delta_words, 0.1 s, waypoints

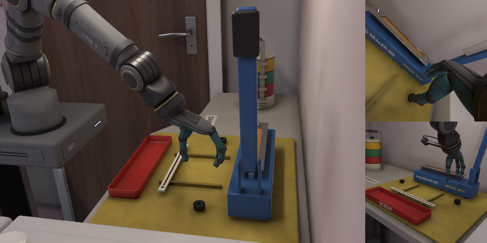R 13 373 688, 0 100 0, 95 0 -31, 55, tips 12 6 104, 18 73 105, 3 74 105. Base. Camera 491, -3 39 92, 100 7 0

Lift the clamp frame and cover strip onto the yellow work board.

R right 41 up 32 away 39 cw 2 open 1t500500500m500500500 B500500500
